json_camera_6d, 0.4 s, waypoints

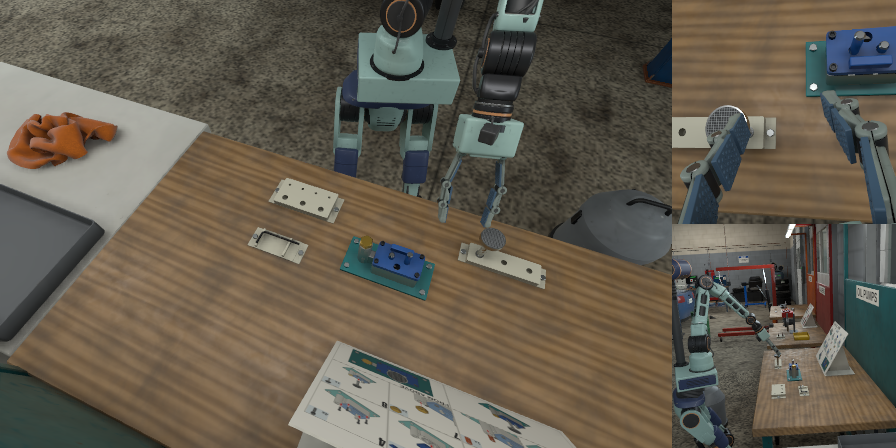R 255 -20 650, -7 90 42, -99 -12 7, 72. Base. Camera 681, 1 -52 -85
{"arm": {"position": [0.255, -0.020, 0.650], "rotation": [-0.115, 0.415, -0.902, -0.991, -0.116, 0.073], "gripper": 0.072}, "base": [0.000, 0.000, 0.000]}

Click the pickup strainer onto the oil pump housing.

{"arm": {"position": [0.325, -0.035, 0.652], "rotation": [-0.068, 0.225, -0.972, -0.994, -0.101, 0.046], "gripper": 0.075}, "base": [0.000, 0.000, 0.000]}
